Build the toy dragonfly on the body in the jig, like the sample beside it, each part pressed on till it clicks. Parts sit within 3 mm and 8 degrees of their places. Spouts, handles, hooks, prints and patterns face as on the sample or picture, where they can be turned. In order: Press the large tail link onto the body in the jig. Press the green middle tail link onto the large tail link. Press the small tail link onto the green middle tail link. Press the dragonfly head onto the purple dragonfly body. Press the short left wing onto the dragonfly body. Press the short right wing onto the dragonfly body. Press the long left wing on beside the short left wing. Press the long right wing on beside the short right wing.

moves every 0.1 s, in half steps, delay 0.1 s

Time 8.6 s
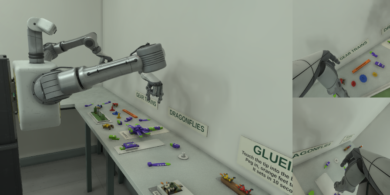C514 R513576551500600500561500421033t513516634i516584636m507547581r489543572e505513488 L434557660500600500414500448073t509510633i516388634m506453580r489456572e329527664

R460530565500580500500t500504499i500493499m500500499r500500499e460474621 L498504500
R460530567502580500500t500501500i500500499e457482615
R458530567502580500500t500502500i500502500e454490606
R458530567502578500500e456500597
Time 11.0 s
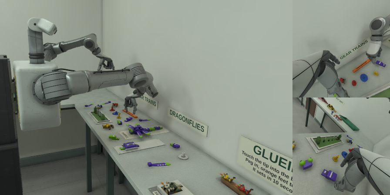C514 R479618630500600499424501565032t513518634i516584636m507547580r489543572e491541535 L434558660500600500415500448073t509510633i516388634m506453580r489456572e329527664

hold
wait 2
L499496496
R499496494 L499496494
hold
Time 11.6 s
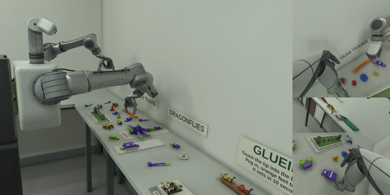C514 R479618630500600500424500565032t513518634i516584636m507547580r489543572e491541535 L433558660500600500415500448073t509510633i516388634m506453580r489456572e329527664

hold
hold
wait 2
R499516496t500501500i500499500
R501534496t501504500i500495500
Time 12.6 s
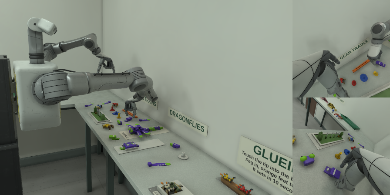C514 R479627630500600500424500565024t514522634i517579636m507547580r489543572e491548535 L434558660500600500415500448073t509510633i516388634m506453580r489456572e329527664

R499506496500500500500t501503500i500494500 L499496496
Rt501504500i500494500
Ri500494500
Rt501504500i500494500
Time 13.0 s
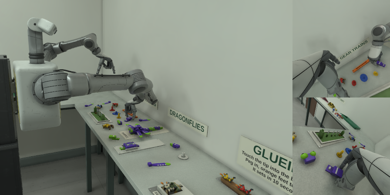C514 R479629630500600500424500565017t515526634i517572636m507547580r489543572e490549535 L433557660500600500415500448073t509510633i516388634m506453580r489456572e329527664

Rt501504500i500494500
Ri500494500
Rt500507498i501491497m500500499r500500499
Rt502524492i504476490m500500497r500500497
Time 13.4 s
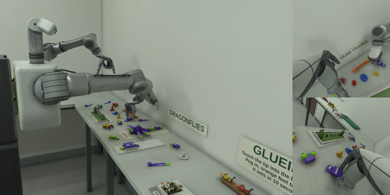C514 R479629630500600500424500565013t515528634i517568636m507547580r489543572e490549535 L433557660500600500415500448073t509510633i516388634m506453580r489456572e329527664

Rt504539483i507463480m500500496
Rt505543480i508461478r500500497
Rt505543480i508460478m500500497r500500497
R500496498t505542480i508460477m500500497r500500497
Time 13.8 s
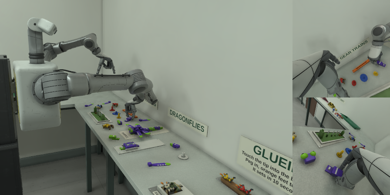C514 R479629630500600500424500565010t515531634i517566635m507547577r489543568e490549535 L434557660500600500415500448073t509510633i516388634m506453580r489456572e329527664

R501478496t505542481m500500497r500500497
R499454492500496500500t505542481i508459477m500500497r500501497
R502428472500480500500t505542481m500500497r500501497
R506416444500460500500t505542480m500500497r500501497
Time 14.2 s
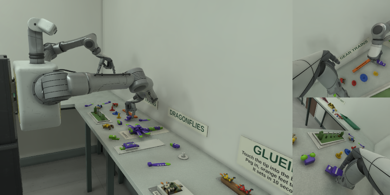C514 R479623629500600500422500563010t515531634i517566635m507547573r489544564e492544534 L434557660500600500415500448073t509510633i516388634m506453580r489456572e329527664

R512428417500440500500t505542480m500500497r500501497
R515454399500426500500t505542480m500500497
R518478393498420502500t505542480m500501497r500501499
R518490391498418502500t505542481r500502499
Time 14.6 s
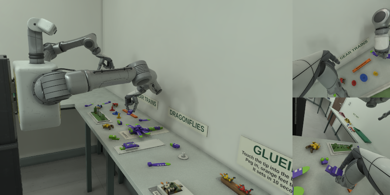C514 R482610612501600502403500524010t515531634i517566635m507547569r489545561e496536527 L433557660500600500415500448073t509510633i516388634m506453580r489456572e329527664

R516498389496418501500t505542481
R516498389496418499500t505542481e506480487
R516500389496418499500t505542480e507476483
R516498389498418500500t505542480e507468481
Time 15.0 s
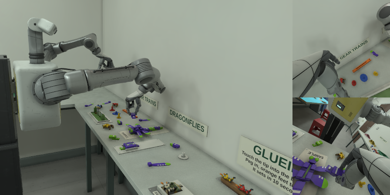C514 R486610590500600501406501467010t515531634i517566635m507548568r489547560e499531521 L434557660500600500415500448073t509510633i516388634m506453580r489456572e329527664

R516500389496416501500t505542481e506466475
R518500391496416499500t505542481e506464471
R518500391496418499500t505542481
R516498389498418500500t505542480
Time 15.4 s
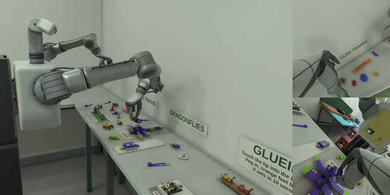C514 R489610568500600501439501420010t515531634i517566635m507548568r489547560e501523513 L434557660500600500415500448073t509510633i516388634m506453580r489456572e329527664

R516500389498418500500t505542480
R516500391496418499500t505542481
R515506395496422499500t505542481
R515514401498426500500t505542481
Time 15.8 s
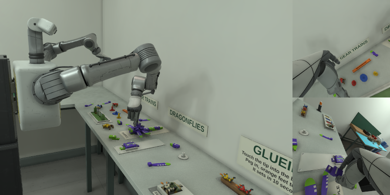C514 R492610546500600501493501400010t515531634i517566635m507548568r489547560e503515501 L433557660500600500415500448073t509510633i516388634m506453580r489456572e329527664

R515530411498432500500t505542480e507482453
R514544421498440500500t505542480
R508550447498462500500t505542481
R502546474498482500500t504542481
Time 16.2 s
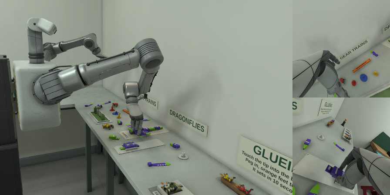C514 R495616531500600501534501406010t515531634i517566635m507548568r489547560e504513493 L433557660500600500415500448073t509510633i516388634m506453580r489456572e329527664

R499530492t504542481
Rt504542480
R499500496t504542480
Rt504542481
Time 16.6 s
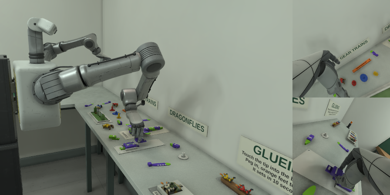C514 R496622528500600500541500409010t515531634i517566635m507548568r489547560e505516493 L434558660500600500415500448073t509510633i516388634m506453580r489456572e329527664

Rt504542481
Rt504542481
Rt504542480
Rt504542480
Rt504542481
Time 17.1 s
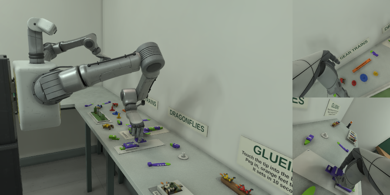C514 R496622528500600500541500409010t515531634i517566635m507548568r489547560e505516493 L433557660500600500415500448073t509510633i516388634m506453580r489456572e329527664

Rt504542481
Rt504542481
R498504500500498498500t504542480
R494514501499496496500t504542480
R494518499499496496500t504542481
R498514498t504542481
R500510498t504542481
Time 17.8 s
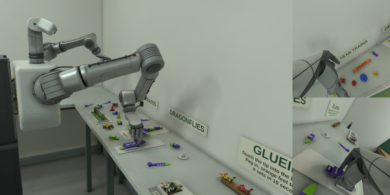C514 R495625528502600499543498410010t515531634i517566635m507548568r489547560e505518496 L433557660500600500415500448073t509510633i516388634m506453580r489456572e329527664

R498512498t504542480
R498508498t504542480
Rt504542481
R500500498t504542481
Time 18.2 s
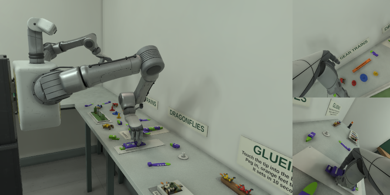C514 R495627528502600499543498410010t515531634i517566635m507548568r489547560e506519497 L434557660500600500415500448073t509510633i516388634m506453580r489456572e329527664

Rt504542481
Rt504542480
Rt504542480
Rt504542480
Rt504542481
R498502498500500498500t504542481
R499508496t504542481
R499514496t504542480
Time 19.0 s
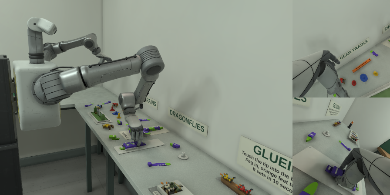C514 R495628528503600499543498410010t515531634i517566635m507548568r489547560e506520497 L433557660500600500415500448073t509510633i516388634m506453580r489456572e329527664

R501518496502500500500t504542480
R500516498t504541480
Rt505541481
R501516496t505541481
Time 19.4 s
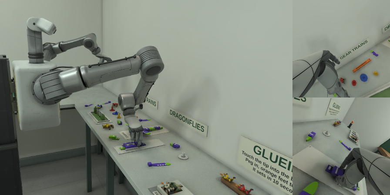C514 R495628528503600500543499410010t516532633i517567635m507548568r489547560e506520497 L433557660500600500415500448073t509510633i516388634m506453580r489456572e329527664

Rt505541481
Rt505541481
Rt505541481
Rt505541481
Rt505541481
Rt505541481
Rt505541481
Rt505541481
Rt505541481
Rt504536485i508462480
R501510496t502518495i503481494
R501504496t500499500i500500501
R500500498i500501500
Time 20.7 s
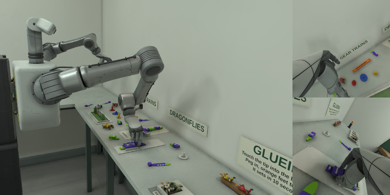C514 R495628528503600500543499410010t515531634i517566635m507548568r489547560e506520497 L433557660500600500415500448073t509510633i516388634m506453580r489456572e329527664

R498498498i500501500
R498496498t500500499i500501499
Rt500499500i500501500
R499492496t499496500i500506500m500500502r500499502
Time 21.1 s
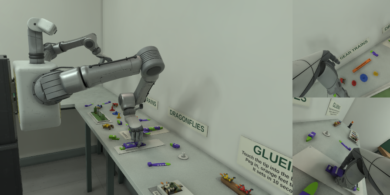C514 R495628528503600500543499410014t515529633i517569636m507548568r489547560e506520497 L434557660500600500415500448073t509510633i516388634m506453580r489456572e329527664

R499484496t499492500i500510499r500498505
R498470498t499491500i500511499m500499507r500499506
R496454499t499494501i500507500m500500506r500499506e491466493
R480440509500508500500m500500507r500499505e486460502
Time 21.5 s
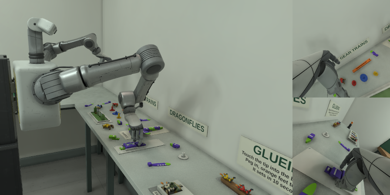C514 R495625528503600500543499410025t514522633i517578635m507548571r489545565e505518495 L434557660500600500415500448073t509510633i516388634m506453580r489456572e329527664

R456430524500522502500m500500506r500498504
R429440540500534502500t500501500r500499503
R410462551500542502500
R399486558502548502500
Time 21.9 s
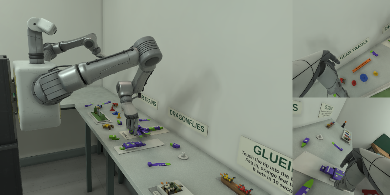C514 R484611534503600500527499404029t513520634i517581636m507547580r489544570e501511501 L433557660500600500415500448073t509510633i516388634m506453580r489456572e329527664

R396500560501550504500e483526572
R403514554501546504500e481532572
R412528548501540504500
R437536533504530503500
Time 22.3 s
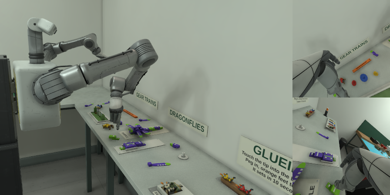C514 R464612546501600499494499400028t514520634i517581636m507547580r489544571e498516516 L433557660500600500415500448073t509510633i516388634m506453580r489456572e329527664

R469538516
R490528503502506502500
hold
R498502498
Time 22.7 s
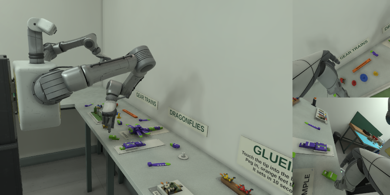C514 R458618550500600500484500401028t514520634i517581636m507547580r489544571e497521519 L434557660500600500415500448073t509510633i516388634m506453580r489456572e329527664

hold
hold
hold
hold
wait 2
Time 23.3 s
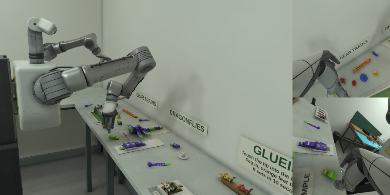C514 R458618550500600500484500401028t514520634i517581636m507547580r489544571e497521519 L433557660500600500415500448073t509510633i516388634m506453580r489456572e329527664

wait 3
R500518498
R498536498t501504500i500496500
R498542498t501505500i500495500
R498538500i500495500
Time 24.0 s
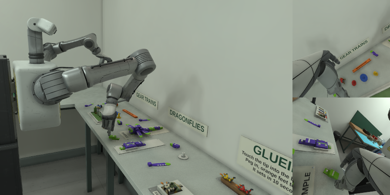C514 R458624550500600500484500401024t514523634i517578636m507547580r489544571e498526521 L434557660500600500415500448073t509510633i516388634m506453580r489456572e329527664

R498530498t501504500i500495500
R500520498t501504500i500495500
Rt501504500i500495500
R498502498t501504500i500495500
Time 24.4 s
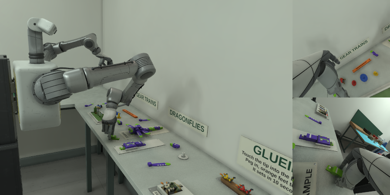C514 R458629550500600500484500401016t515528634i517573636m507547580r489544571e498529522 L433557660500600500415500448073t509510633i516388634m506453580r489456572e329527664

Rt501504500i500495500
Rt501504500i500495500
Rt501504500i500494500
Rt500504500i500494500
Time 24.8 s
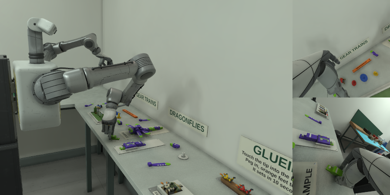C514 R458629550500600500484500401010t515531634i517568636m507547580r489544571e498529522 L433557660500600500415500448073t509510633i516388634m506453580r489456572e329527664

Rt500507498i501491497
Rt502524492i504476490m500500497r500500498
Rt505539482i508464480r500500497
Rt505543478i508461477m500500496r500500497
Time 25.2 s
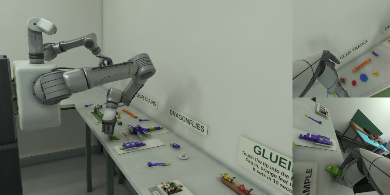C514 R458629550500600500484500401007t516533634i517564635m507548578r489544569e498529522 L433557660500600500415500448073t509510633i516388634m506453580r489456572e329527664

Rt506543478i509460477m500500497r500500497
Rt505542479m500500497r500500497
R501484496t505541479m500500497r500500497
R501464496t505541480m500500497r500501497
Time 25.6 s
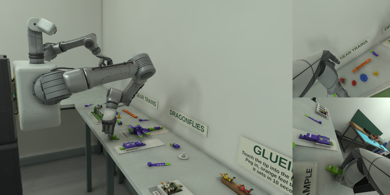C514 R458628550500600500484500401006t516535634i517566635m507548574r489544565e498528522 L434557660500600500415500448073t509510633i516388634m506453580r489456572e329527664

R513438492500494500500t505541479m500500497r500501497
R535420485500486500500t505541479m500500497r500501497e501436466
R565424473500476500500t505541479m500500497r500501497
R590446463500468500500t505541479m500500497
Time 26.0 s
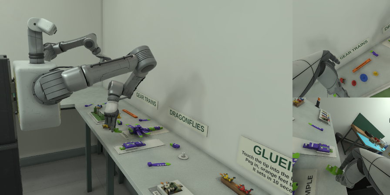C514 R465614548500600500493500400006t516535634i517566635m507548570r489545562e499517514 L433557660500600500415500448073t509510633i516388634m506453580r489456572e329527664

R608470455500462500500t505541480i509458476m500501497r500501499
R614488454500458498500t505541480r500501499
R612502456498458498500t505541480
R605514457498460498500t505541480e511492451
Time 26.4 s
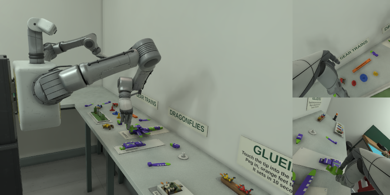C514 R488610539499600501521501402007t516535634i517566635m507549568r489546560e502512499 L434557660500600500415500448073t509510633i516388634m506453580r489456572e329527664

R590530463498466498500t505541480e511504463
R573546468500472498500t505541480
R548552479500482498500t505541480
R524548489t505541480
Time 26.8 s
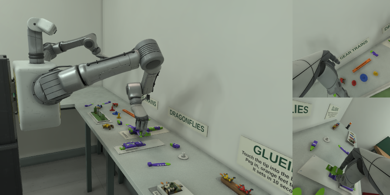C514 R503618533499600500540501408007t516535634i517566635m507549568r489546560e505515493 L433557660500600500415500448073t509510633i516388634m506453580r489456572e329527664

R507532497501496496500t505541480
Rt505541480
Rt505541480
Rt505541480
